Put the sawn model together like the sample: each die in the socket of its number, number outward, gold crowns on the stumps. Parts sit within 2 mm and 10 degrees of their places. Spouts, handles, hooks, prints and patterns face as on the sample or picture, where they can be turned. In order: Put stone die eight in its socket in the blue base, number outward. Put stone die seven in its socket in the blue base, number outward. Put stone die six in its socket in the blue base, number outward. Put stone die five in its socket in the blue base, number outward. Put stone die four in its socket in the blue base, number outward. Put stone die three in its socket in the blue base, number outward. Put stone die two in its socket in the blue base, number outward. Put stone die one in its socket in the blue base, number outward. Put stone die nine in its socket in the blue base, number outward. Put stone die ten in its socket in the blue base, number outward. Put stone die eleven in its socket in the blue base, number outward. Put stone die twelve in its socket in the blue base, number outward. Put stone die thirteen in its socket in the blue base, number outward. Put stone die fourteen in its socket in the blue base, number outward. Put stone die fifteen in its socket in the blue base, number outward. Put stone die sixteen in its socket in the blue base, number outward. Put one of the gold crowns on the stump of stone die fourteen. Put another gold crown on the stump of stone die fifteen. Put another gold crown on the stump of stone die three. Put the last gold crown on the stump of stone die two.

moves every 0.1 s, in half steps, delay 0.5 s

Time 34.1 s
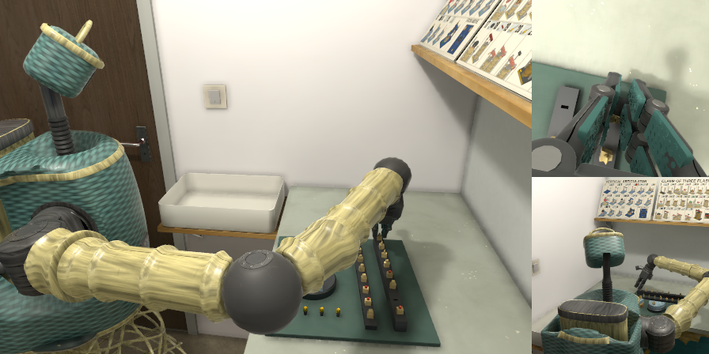C524 R576641483510588546598499482012e494592362

R412482449499538502500e439460423
R412496449499544502500e435462426
R413500447499546502500e437466434
R411500446499546502500e438466441
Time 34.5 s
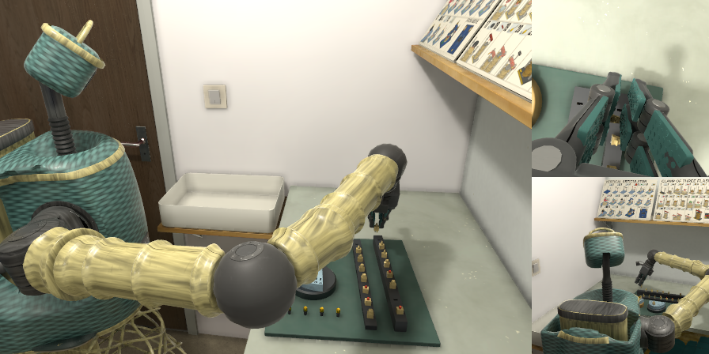C524 R569631479514588545596499473012e489585356

R409500445499544502500e437468445
R410500448499540502500e441476450
R414502450499532502500e445486452
R427510458499522502500e453496458
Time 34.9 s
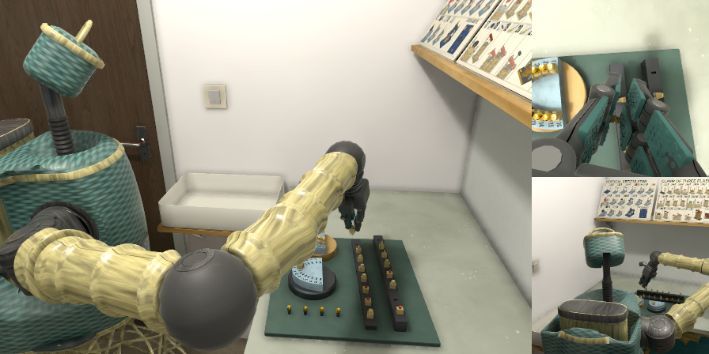C524 R550628468528588539583499445012e476577340

R443518467499512502500e464504467
R468524483499506502500e483508482
R488524493
R497516501
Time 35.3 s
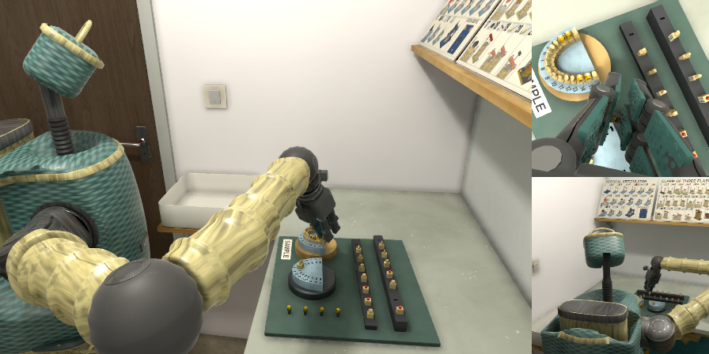C524 R531628456538588530564499423012e462572328

hold
hold
hold
R502510501
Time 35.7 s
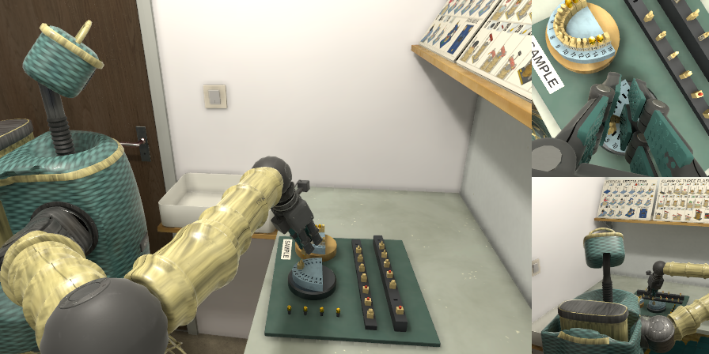C524 R523633451539588527559499419012e457574323

R502522501501498503500
R500522500
R499512497
R498508499
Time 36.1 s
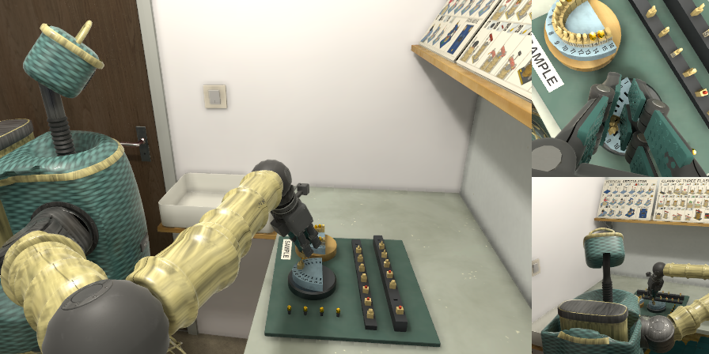C524 R523633452539588527559499419012e458574323

R499508502
hold
hold
R500516500
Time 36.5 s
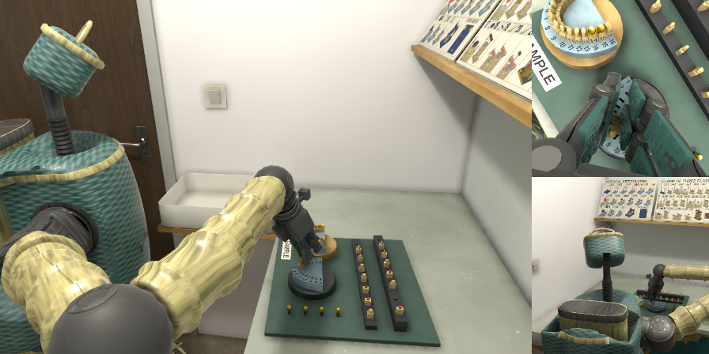C524 R523637451538588528560500420012e458575323

R500528500e505516499
R500526500e505516499
R500522500500500500500
R500510500
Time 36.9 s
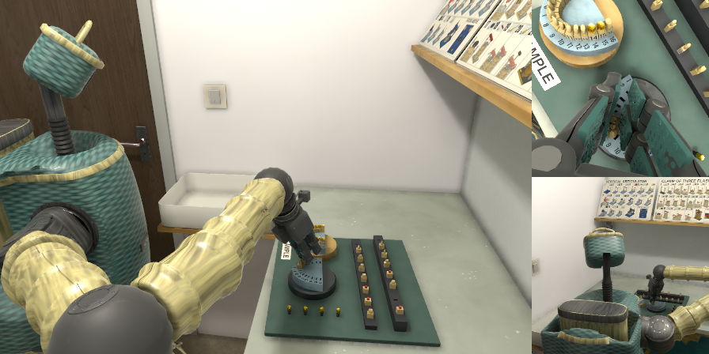C524 R523638451538588528560500420012e458575323

R500502500
hold
hold
R499500502500500500510
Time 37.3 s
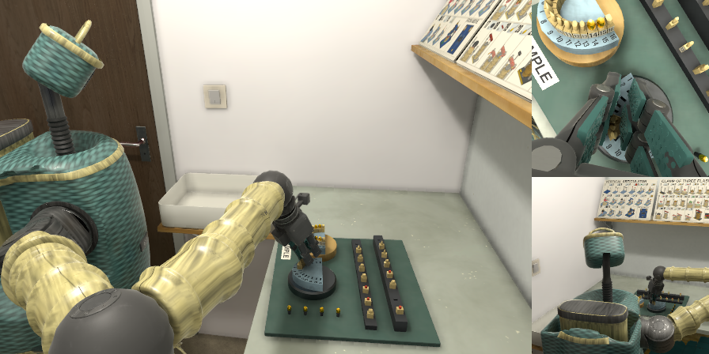C524 R523640451538588528560500420012e459577323

R500500500500500500507
hold
hold
R501498503
R501492503498500503500
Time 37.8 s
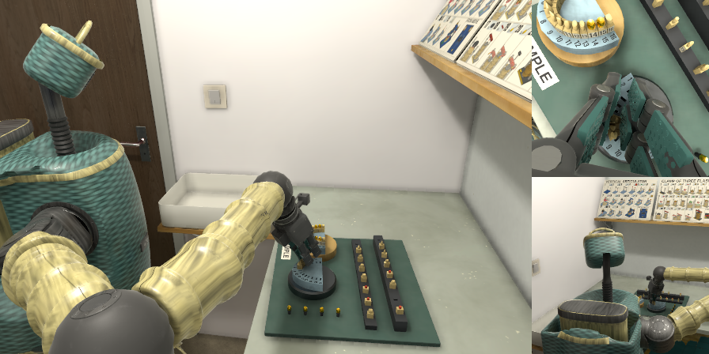C524 R523640451538588528560500420012e458577323

R501486503493500508500
R502484504485500517500
R506488506479500527500e539470547
R508492507475502534500
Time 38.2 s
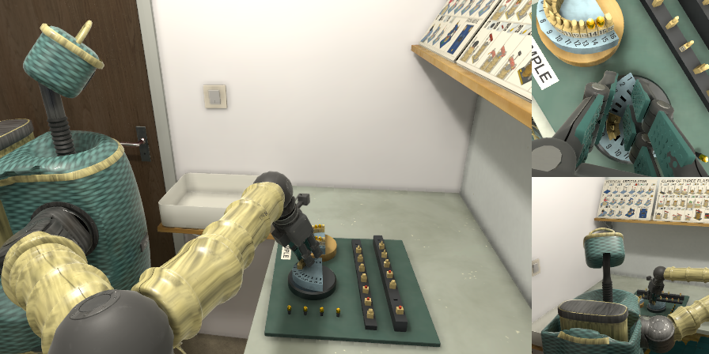C524 R523640451538588528560500420019e458577323

R507494504474502536500
R501492503479500527500
R497494501485500517500
hold
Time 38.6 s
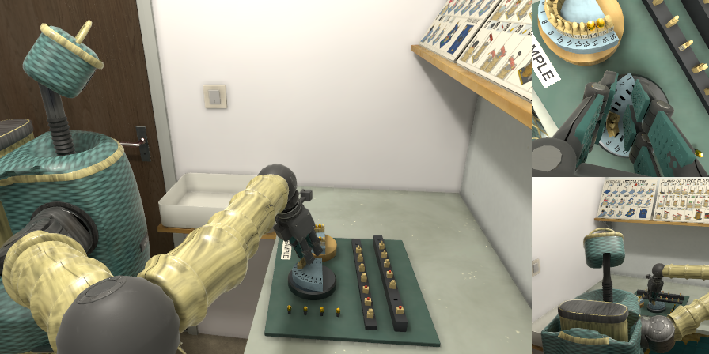C524 R523637452530593521559500420019e463571329

hold
hold
hold
R499500502500500500481
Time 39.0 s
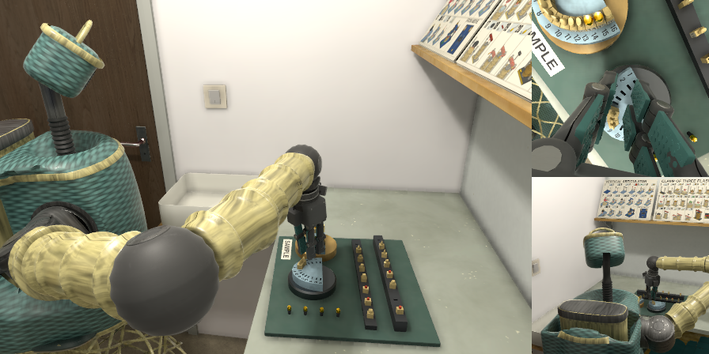C524 R524636452509599506559500419019e471566340

R501502503
hold
R500502500
R500504500
R500508500
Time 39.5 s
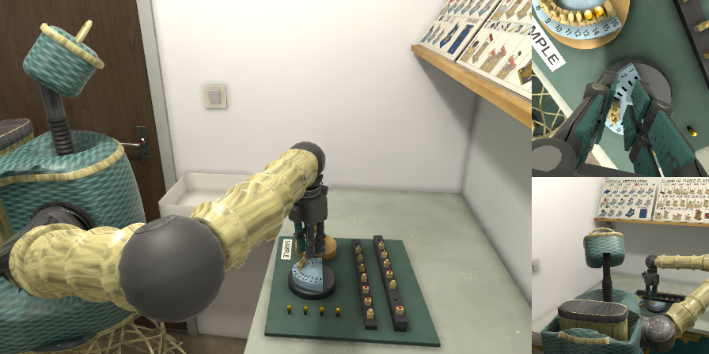C524 R524636452507600504559499419019e471565341

R499516502e505512499
R501522503e507516500
R502528501
R504534500
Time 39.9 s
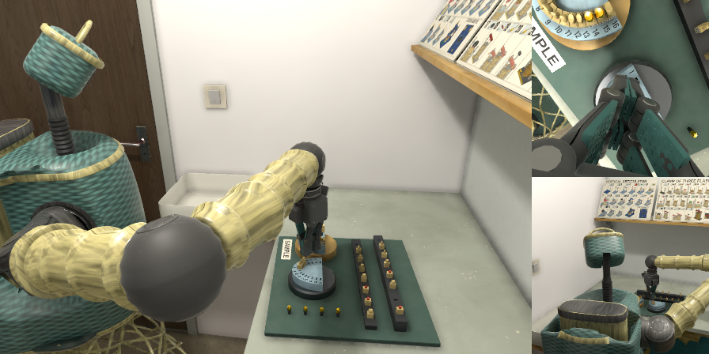C524 R524636452507600504559499419000e471565341

R503532499
R502530501
R500516500
R498502499
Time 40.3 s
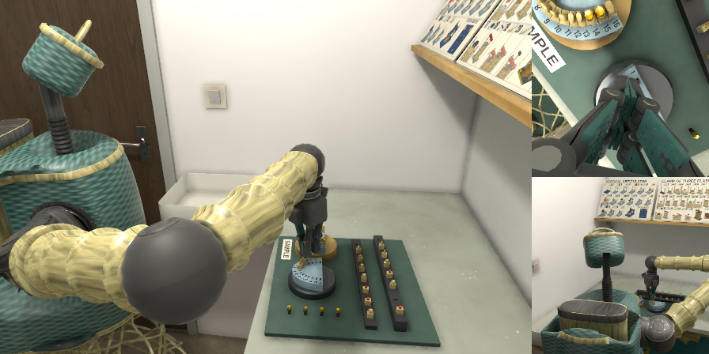C524 R524637453507600504559499419000e472567341

R498500499
hold
hold
R500492500
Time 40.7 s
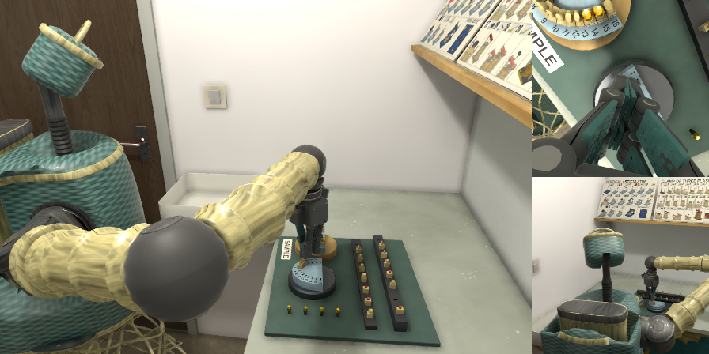C524 R524638453506600503559499419000e472566342

R500484500
hold
hold
hold
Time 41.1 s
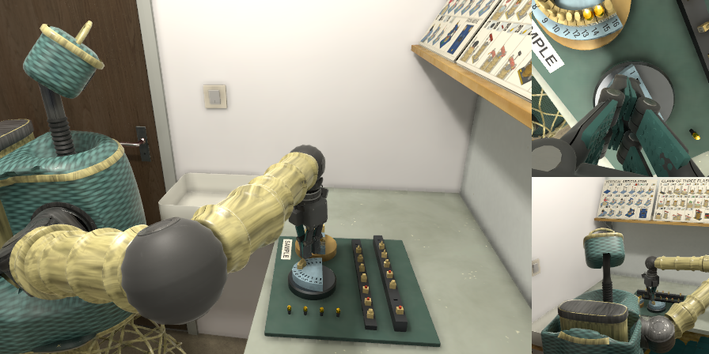C524 R524638452507600504559499419000e471566341

hold
R499498502
R503494502500500500519e503504499
R513484501500498500500e504504500
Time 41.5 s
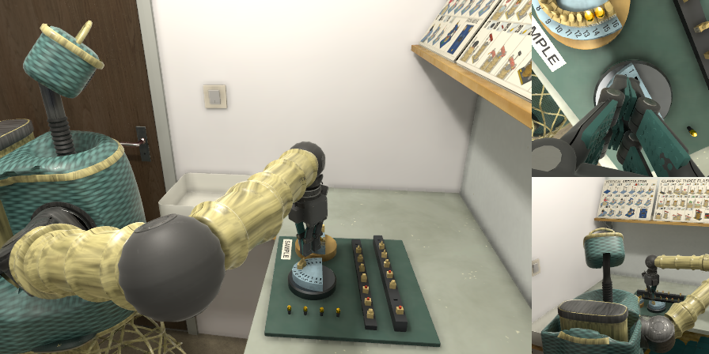C524 R524636452507600504559499419000e471565341

R534482502504492498500e505504503
R558486505506484494500e510512503
R577494505509474489500e513524501
R584496504514462485500e510534492
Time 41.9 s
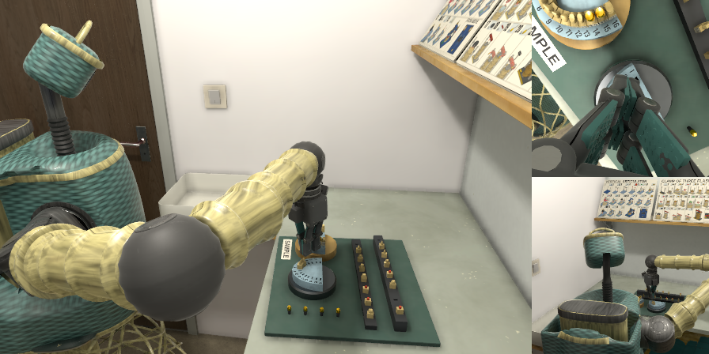C524 R524635452507600504559499419000e471565341

R584496504519454484500e507544485
R580494504524450484500e508552484
R581494502525448485500e509558482
R584496500525450485500e513560489
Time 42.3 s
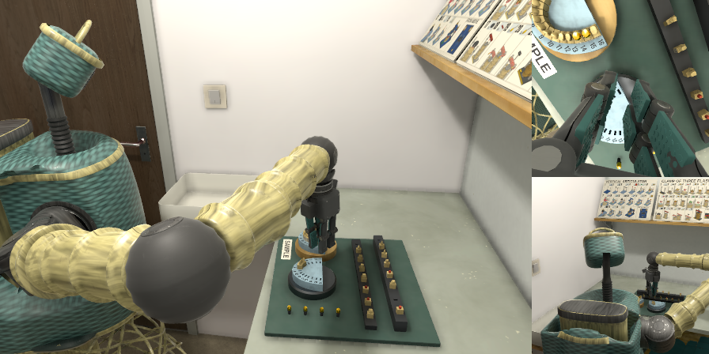C524 R536632453510599509568500426019e473568342

R584504500523456488500e523560505
R583516502521462492500e528558515
R566532503515474495500e526552516
R539548501508488498500e519542511
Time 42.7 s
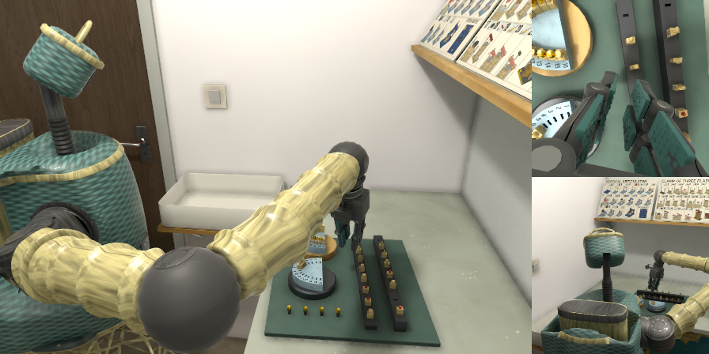C524 R553631453514595529590501456019e475579339

R514550499504496498500e505530499
R502538501e500518496
R499520502e499508497
Re502504501
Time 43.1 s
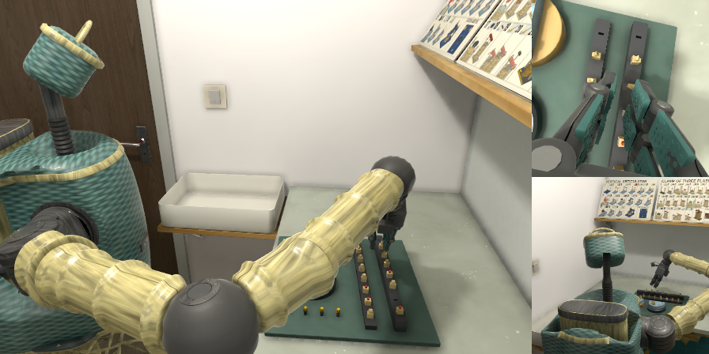C524 R570634453508589545598500482019e481591341

hold
hold
R499502502500500500481
hold
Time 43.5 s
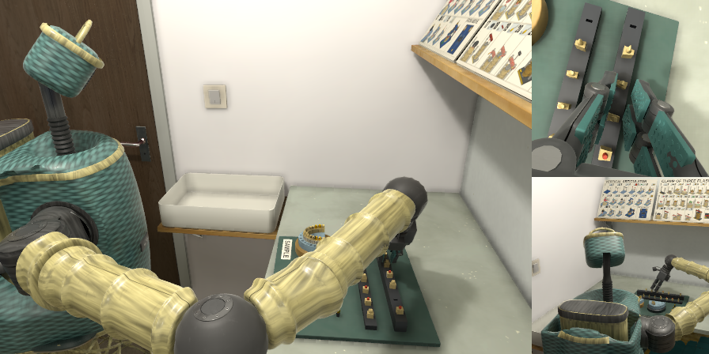C524 R572643453508588547599499484019e482595341

R500502500
hold
hold
hold
